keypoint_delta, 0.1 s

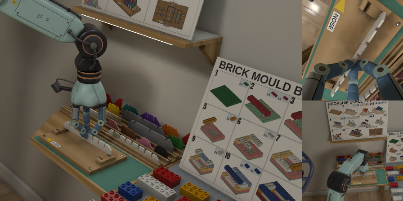R -118 514 966, 2 100 0, 70 -1 71, 0, tips 0 -8 145, 5 4 145, -4 4 146. Base. Camera 1322, 4 39 92, 99 -10 0

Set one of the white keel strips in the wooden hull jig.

R497503501472501468533500531t500530477i466479463m535479461 B500500500
